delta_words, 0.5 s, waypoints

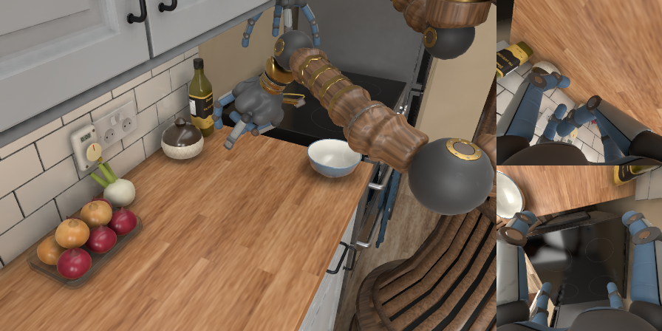R 100 394 1236, -2 100 -3, -10 3 99, 195, tips 0 -110 179, 109 0 179, 0 109 179, -109 0 179. L -30 529 898, -44 87 24, 80 50 -34, 0, tips 0 -34 122, 37 0 179, 0 -52 179, -37 0 179. Camera 1588, 0 57 82, 100 0 0

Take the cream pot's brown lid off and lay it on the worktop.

R right 0 tipaway 0 L left 127 down 18 away 130 tipaway 4 cw 9 tipleft 12t500501500i500500500m500500500r500500500
